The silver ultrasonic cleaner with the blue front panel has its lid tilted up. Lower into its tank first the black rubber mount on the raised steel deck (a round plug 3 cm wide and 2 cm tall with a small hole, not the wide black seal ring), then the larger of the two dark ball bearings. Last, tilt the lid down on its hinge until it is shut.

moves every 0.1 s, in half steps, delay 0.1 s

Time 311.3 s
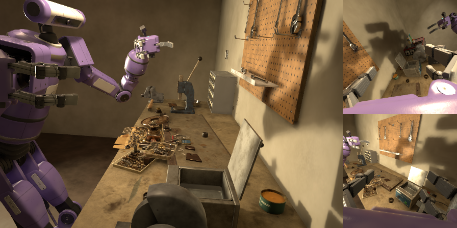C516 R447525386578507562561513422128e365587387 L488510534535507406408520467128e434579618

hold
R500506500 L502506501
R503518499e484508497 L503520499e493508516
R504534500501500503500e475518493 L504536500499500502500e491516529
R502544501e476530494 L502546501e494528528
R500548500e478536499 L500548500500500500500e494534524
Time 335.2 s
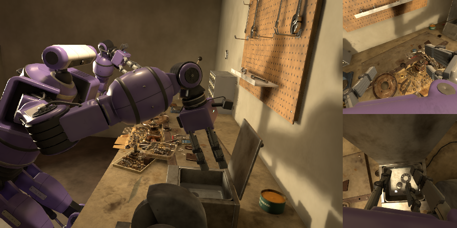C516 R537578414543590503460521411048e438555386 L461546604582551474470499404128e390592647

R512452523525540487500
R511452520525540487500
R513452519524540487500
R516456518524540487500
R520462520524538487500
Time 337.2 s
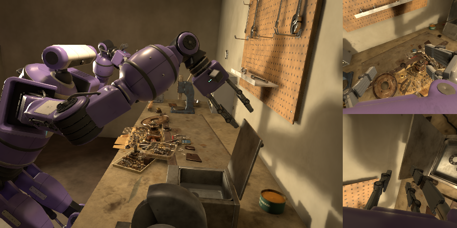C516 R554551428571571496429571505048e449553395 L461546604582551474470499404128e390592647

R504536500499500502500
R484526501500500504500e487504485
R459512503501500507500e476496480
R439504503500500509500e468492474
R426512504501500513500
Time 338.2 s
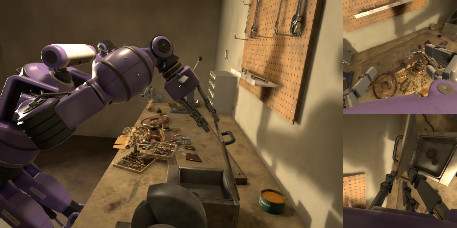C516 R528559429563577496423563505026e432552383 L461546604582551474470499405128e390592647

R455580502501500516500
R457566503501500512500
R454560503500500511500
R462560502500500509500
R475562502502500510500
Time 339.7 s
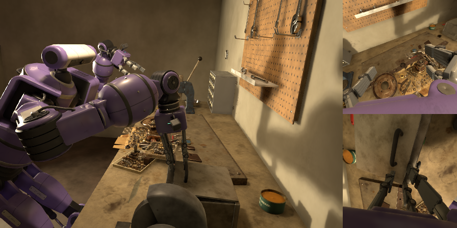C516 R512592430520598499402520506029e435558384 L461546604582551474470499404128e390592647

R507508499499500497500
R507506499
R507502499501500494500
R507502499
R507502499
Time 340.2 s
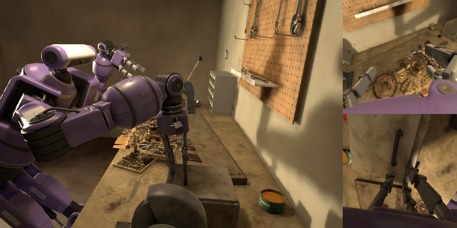C516 R512594430518598499402518506028e436559384 L461546604582551474470499404128e390592647

R509502500500500496500
hold
R509504500
hold
hold
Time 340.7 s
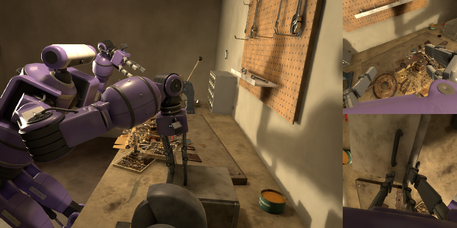C516 R512594430518598499402519506027e436559384 L461546604582551474470499404128e390592647

hold
R503502499500500500500
hold
hold
hold
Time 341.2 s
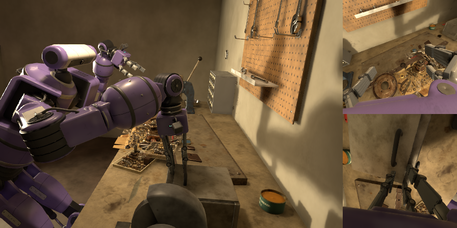C516 R512594430518598499402518506027e436559384 L461546604582551474470499404128e390592647

hold
R491490500500500500523
R479478502499500497540
R469464501500500491540
R462454502499500487540
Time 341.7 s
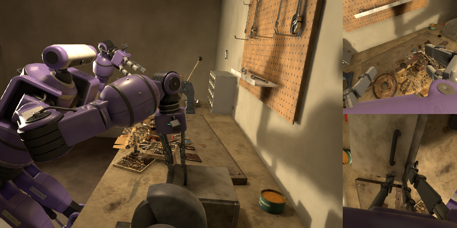C516 R510592430519598499402519506026e434558383 L462546604582551474470499404128e390592647

R453438503498500479540
R446428504498500475540
R444426503498500475534
R448432503499500478500
R462448502501500483500
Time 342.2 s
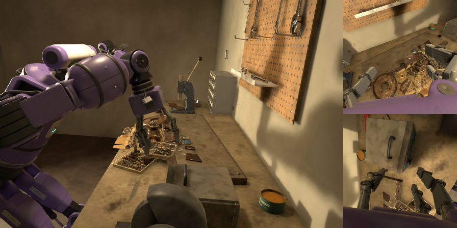C516 R495574431540592497409540506090e414546376 L461546604582551474470499405128e390592647

R473464501501498487500
R487482501
hold
hold
hold
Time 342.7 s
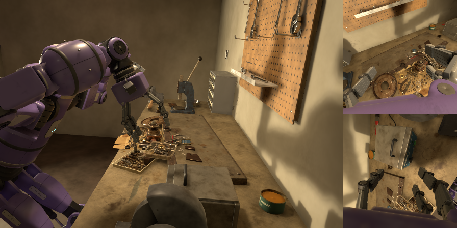C516 R490567431547588497412547505090e407542375 L461546604582551474470499405128e390592647

hold
hold
hold
hold
hold
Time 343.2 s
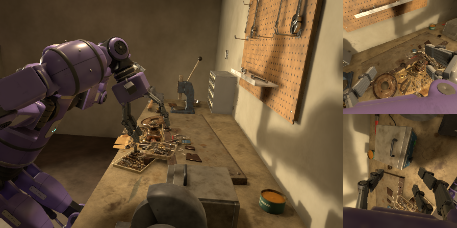C516 R490567431547588498412547505090e407542375 L461546604582551474470499404128e390592647

hold
hold
hold
hold
hold
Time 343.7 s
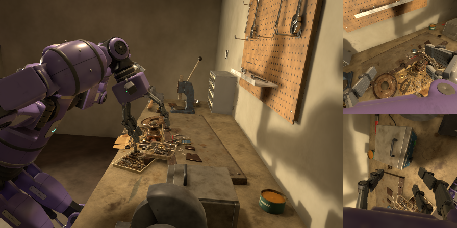C516 R490567431547588498412547505090e407542375 L461546604582551474470499405128e390592647

hold
hold
hold
hold
hold
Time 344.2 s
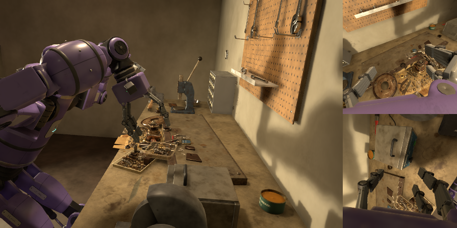C516 R490567431547588498412547505090e407542375 L461546604582551474470499405128e390592647

done
